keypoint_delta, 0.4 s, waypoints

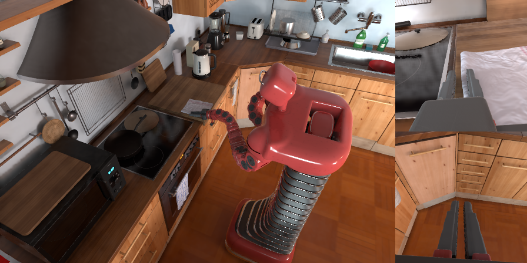R 605 1159 1715, 30 59 75, 93 0 -37, 8. L -82 1265 1508, -88 26 40, 41 0 91, 17. Camera 2206, -2 69 72, 100 3 0

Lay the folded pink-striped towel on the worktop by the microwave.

R500500500495500502503500499 L498501497495501487506501512
